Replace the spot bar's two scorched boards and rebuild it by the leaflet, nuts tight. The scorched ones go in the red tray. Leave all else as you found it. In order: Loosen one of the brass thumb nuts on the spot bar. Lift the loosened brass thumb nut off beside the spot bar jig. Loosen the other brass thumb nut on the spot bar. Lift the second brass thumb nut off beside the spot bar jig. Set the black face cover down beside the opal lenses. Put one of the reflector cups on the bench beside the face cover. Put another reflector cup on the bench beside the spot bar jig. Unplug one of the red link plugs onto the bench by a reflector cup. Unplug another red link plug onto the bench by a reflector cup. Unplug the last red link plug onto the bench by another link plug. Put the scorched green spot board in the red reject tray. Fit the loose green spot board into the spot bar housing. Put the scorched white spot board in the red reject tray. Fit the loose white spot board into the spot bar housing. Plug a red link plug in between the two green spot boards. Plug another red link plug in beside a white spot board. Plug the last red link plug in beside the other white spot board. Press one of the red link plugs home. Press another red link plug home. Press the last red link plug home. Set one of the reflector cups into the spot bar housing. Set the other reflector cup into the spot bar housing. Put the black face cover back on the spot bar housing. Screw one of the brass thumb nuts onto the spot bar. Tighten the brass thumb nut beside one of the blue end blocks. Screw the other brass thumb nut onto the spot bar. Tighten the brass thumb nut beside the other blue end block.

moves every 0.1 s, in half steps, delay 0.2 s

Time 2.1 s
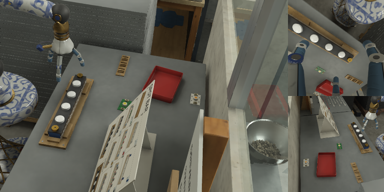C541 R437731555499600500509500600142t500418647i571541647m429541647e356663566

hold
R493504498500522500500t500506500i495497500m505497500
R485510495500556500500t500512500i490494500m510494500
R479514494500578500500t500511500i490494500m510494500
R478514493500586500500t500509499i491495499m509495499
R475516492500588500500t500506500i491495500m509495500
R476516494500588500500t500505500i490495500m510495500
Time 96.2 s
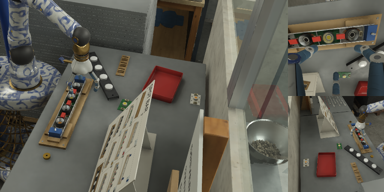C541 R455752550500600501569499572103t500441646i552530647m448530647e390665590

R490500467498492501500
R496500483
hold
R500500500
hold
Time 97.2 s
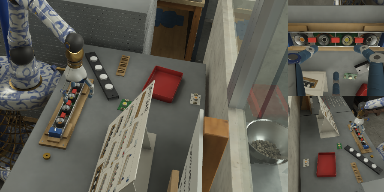C541 R451752539500600500562500578098t500443646i549529647m450529647e390665587

R491510584t500504500i490494500m510494500
R489514589t500507500i490494500m510494500
R491520579t500511500i496497500m504497500e485500553
R493524562t500507500i499499500m501499500e491500539
R494532539t500504499i492496498m508496498
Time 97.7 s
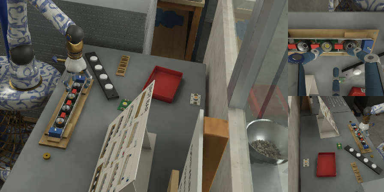C541 R449754556500600499562501578070t500454646i536521647m464521647e384664601

R497538524t500502500i498499500m502499500
R501536510t500504499i495498499m505498499
R501528502t500511498i489494497m511494497
R499518498t500501500i499499500m501499500
Rt500498501i505502501m496502501
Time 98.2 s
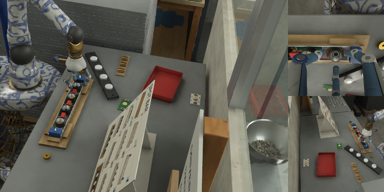C541 R447763569500600500562501578053t500464646i529517646m471517646e384664604

Rt500495502
hold
Rt500502500i498499500m502499500
Rt500509500i492496501m508495501
Rt500513499i490495500m510494500
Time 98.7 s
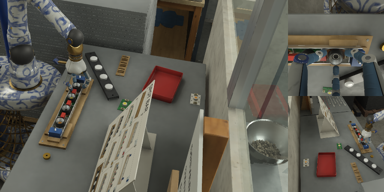C541 R447765569500600500562500578053t500465647i530517646m471517646e384664603

Rt500507500i496498500m504498500
Rt500506498i495497498m505497498
Rt500507497i494496497m507495496
Rt500508497i491495497m509494496
Rt500508498i491495497m509495497
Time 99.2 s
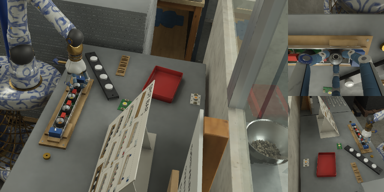C541 R447765569500600500563500578037t500473647i522513647m477513647e384664603

R501496502t500509497i490495496m510495496
R501482502t500510497i490494496m511494496
R502468499t500511496i489493495m512493495
R509464492t500508497i492495496m509495496
R521468485
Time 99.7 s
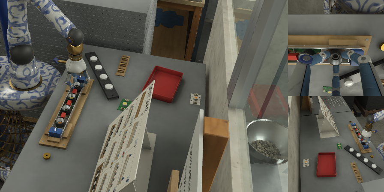C541 R447764569500600500563500578033t500475646i521512646m479512646e384664604

R537478473
R552490463m509494497
R567504453
R573514447
R565524452t500509497i489493496m511493495
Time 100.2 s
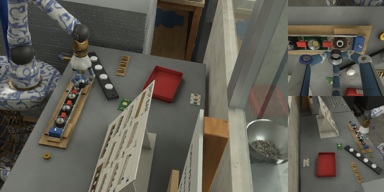C541 R453757565500600500562500578033t500475646i521512646m479513646e387664597

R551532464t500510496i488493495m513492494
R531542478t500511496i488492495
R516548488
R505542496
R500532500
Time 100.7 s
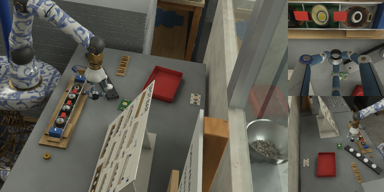C541 R470764553499600500562501578033t500475646i521512646m479512646e400669576

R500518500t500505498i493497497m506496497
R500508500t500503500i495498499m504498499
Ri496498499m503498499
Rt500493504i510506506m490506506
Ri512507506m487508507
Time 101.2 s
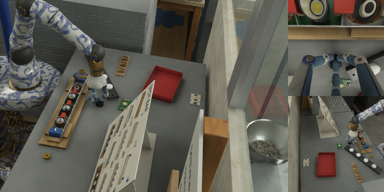C541 R471771552499600500562501578007t500486643i509505641m491505641e402671574

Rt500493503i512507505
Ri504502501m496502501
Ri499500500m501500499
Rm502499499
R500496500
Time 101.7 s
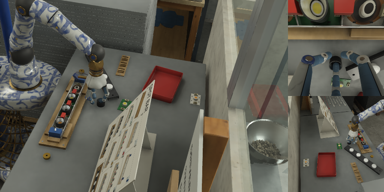C541 R471771552500600500562500578028t500479647i520511647m481511647e402671574

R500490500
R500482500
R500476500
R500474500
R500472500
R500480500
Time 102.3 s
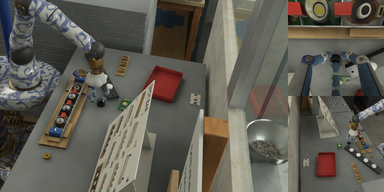C541 R471768552500600500562501578027t500478647i518511647m482511647e401670575

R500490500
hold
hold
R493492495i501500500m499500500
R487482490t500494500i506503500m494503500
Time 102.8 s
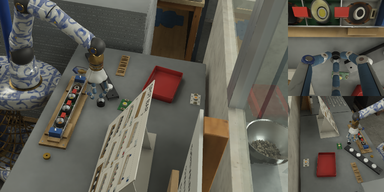C541 R471764552500600500562500578027t500478647i518511647m482511647e400669576

R473482481t500488500i511506500m489506500
R461486470t500488500i511506500m489506500
R445490458
R436490450
R429492445
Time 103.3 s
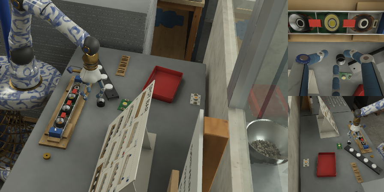C541 R464760547500600500562500578049t500467647i528516647m472516647e396668579

R425496443
R433500450
R445506458
R460514469
R473520481
